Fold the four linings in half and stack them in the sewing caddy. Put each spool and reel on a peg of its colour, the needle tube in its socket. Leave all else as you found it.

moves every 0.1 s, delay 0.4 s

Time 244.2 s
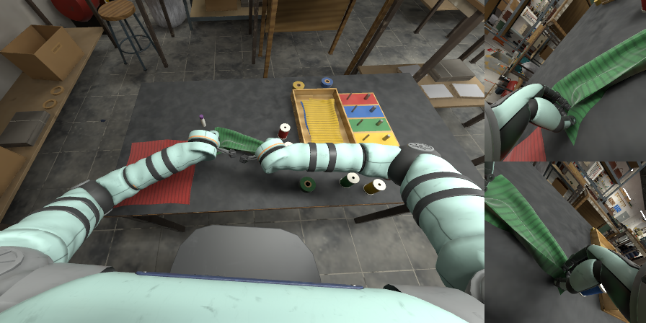C564 R523641328500600500525500597002t513530605i517549605m504541606e589584289 L476642336500600500506500400001t513466603i518449604m503456604e411602278

Ri500492498 Li499518492m502510495
Rt500506499i500496499
Rt501520493i499490496m501492496
Rt503533485i498482491m501488493 Lm501511495
Rt505540477i497476486m501485491
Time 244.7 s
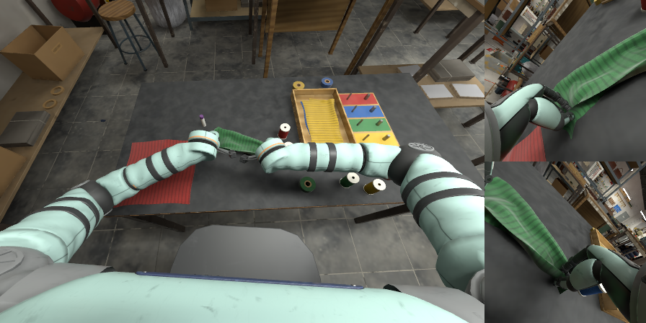C564 R523641328500600501525499597001t513530606i518545606m503541607e589584290 L476642336500600500506500400000t515463602i518451603m502458604e411602278

Rm501484490
Lt502474484i495515493
hold
Lt502473484
Li493513494
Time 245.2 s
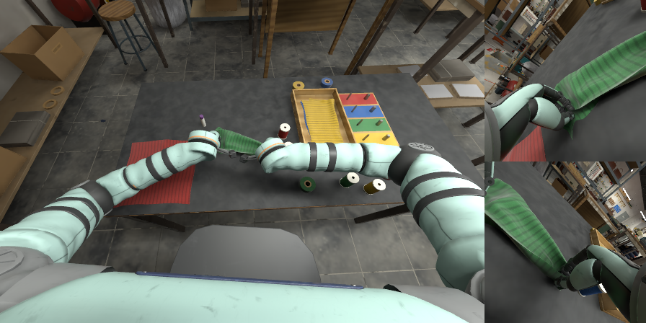C564 R523641328500600501525499597000t512532605i518542605m504541607e589584290 L476642337500600500506500400000t515462602i521453603m505458604e411602278

hold
Lm498512494
Lt502473484
hold
Li492514493
Lt502473483m499513493
Lt502473483i493515492
Li495517491
hold
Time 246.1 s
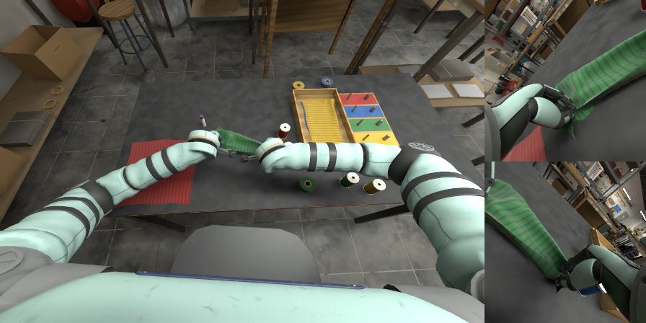C564 R523641328500600501525499597000t512533605i518542606m503540606e589584290 L476642337500600500506500400000t516461602i524454604m506458605e411602278

Li498519490
hold
hold
hold
hold
hold
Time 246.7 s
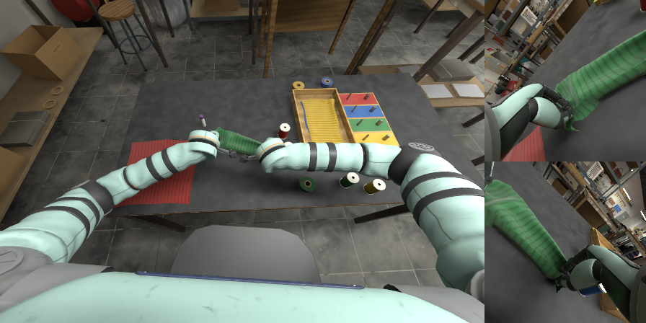C564 R523641328500600501525499597000t512533605i518542606m503540606e589584290 L476642337500600500506500400000t513460602i518452604m503459605e411603278

R500496500 L499497499
R500491500 L499492499
R500486501e501492504 L499486500500501500500
R500483501500499500500e502489505 L499482500
R500479500e503489505 L499478500500501500500
R500475501500499500500 L499474500
R500471502 L499470500500501500500
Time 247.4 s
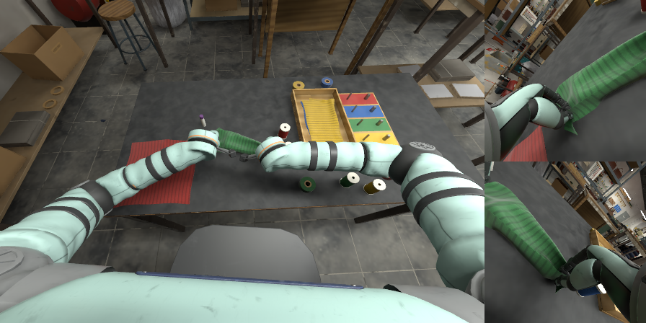C564 R523639328500600500525500597000t512533605i518542606m503540606e590583290 L476641336500600500506500400000t513460602i517452604m503459605e411602278

R501468502500498500500 L499467501500502500500e499491511
R501466502 L498465501500502500500e499489513
R500464503500498500500 L498463501500502501500e501489513
R500464503 L498463500
R500463503500499500500 L498462501500501500500
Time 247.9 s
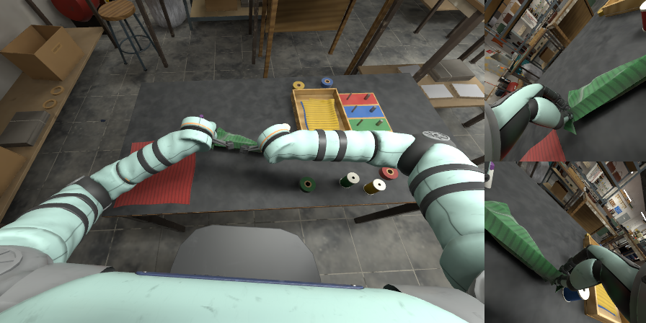C564 R523627329500600500523500597000t512533605i518542606m503540606e591577293 L476629337500600500504500400000t513460602i517452604m503459605e411600280

R501463502500498500500 L498462501500502500500
R501464503 L497462501
R500463503500498500500 L497462501500502500500
R501463503 L498462501500502500500
R501463503499498499500 L498461500500502501500e495467520
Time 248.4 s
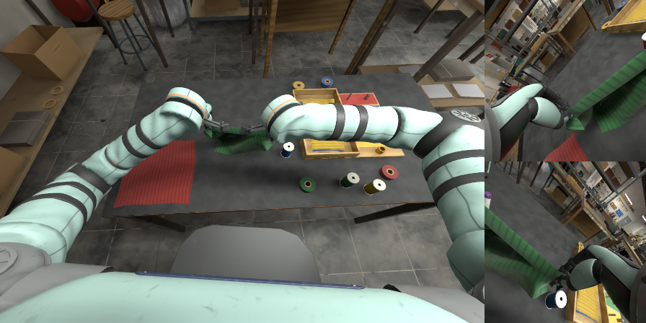C564 R523608331500600501520499598000t512533605i518542606m503540606e593566297 L475609338500600500500500400000t513460602i517452604m503459605e411594287

R501465502 L497462500e489458519
R501472501500499500500 L497471500500501500500e490466513
R501480501 L498480500e496480507
R502490501 L499489500
R502496500
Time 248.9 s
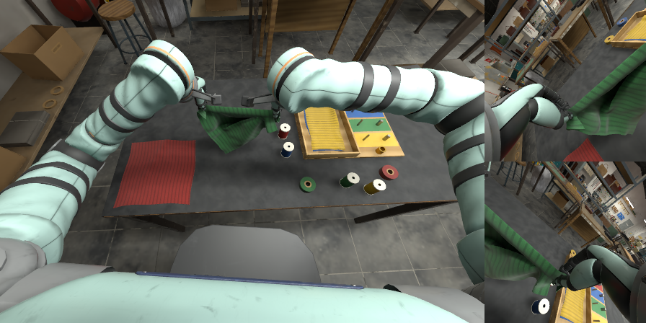C564 R523588333500600500516500599000t512533605i518543606m503540606e593552299 L474589338500600500496500400000t513460602i517452604m503459605e411581296

hold
hold
hold
hold
hold
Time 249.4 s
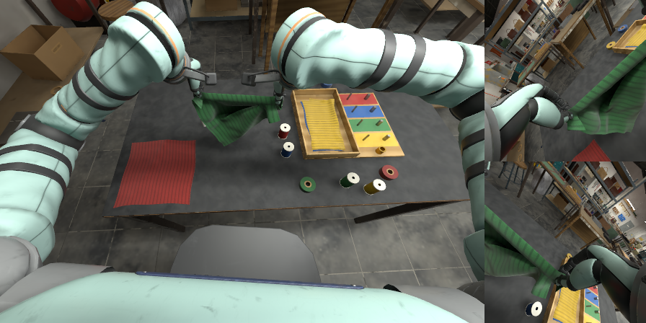C564 R523580334500600500515500599000t512533605i518543606m503540606e593545300 L474580338500600500495500400000t514460602i517452604m503459605e408570301

hold
hold
hold
hold
hold
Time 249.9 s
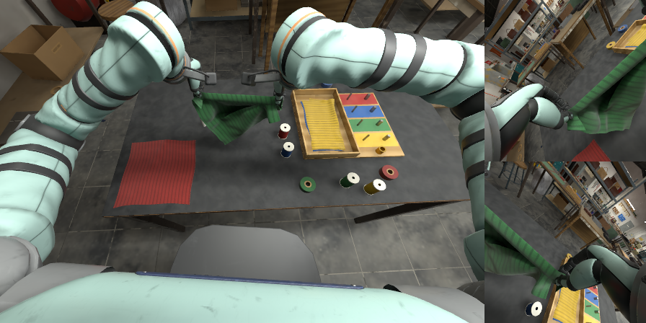C564 R523579334500600500515500599000t512533605i518543606m503540606e593545300 L474580338500600500495500400000t514460602i517452604m503459605e408570301

hold
hold
hold
hold
hold
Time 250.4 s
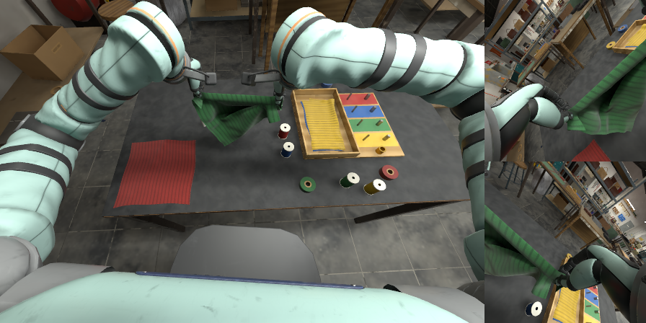C564 R523579334500600500515500599000t512533605i518543606m503540606e593545300 L474580338500600500495500400000t514460602i517452604m503459605e408570301

R502504501 L499503502
R502509504 L499508504
R502518508500499500500 L499516507
R502527511 L500523509
R502534512 L500529511e509531487
R502538512501499500500 L500533510e508531486
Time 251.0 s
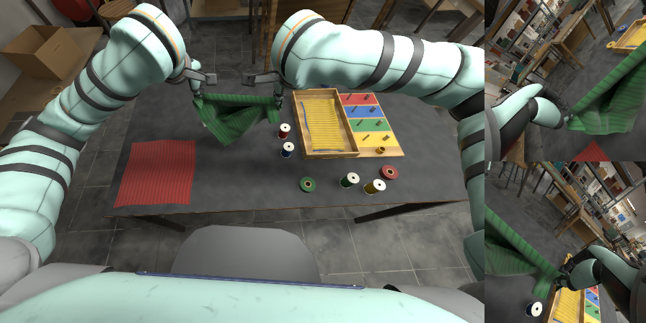C564 R523581335500600500515500599000t512533605i518543606m503540606e593546300 L474581339500600500495500400000t514460602i517452604m503459605e408571300

R502541511 L500535508e504526485
R502543510501499500500 L500536506e502521485
R502543508 L499536503e499518485
R502542505500499500500 L499535500e498516485
R502539501500498500500 L498532497
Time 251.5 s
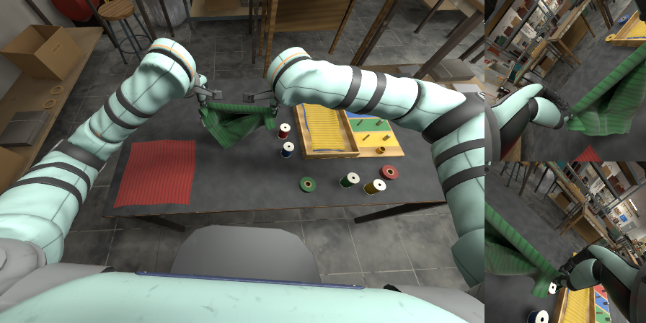C564 R523598341500600500514500599000t512533605i518543606m503540606e592559298 L474596344500600500495500400000t514460602i517452604m503459605e412584295

R502535498 L498529493
R501531493501499500500 L498527490
R501526489501499500500 L497523487
R501520485 L497520485
R500514482500499500500 L497517483
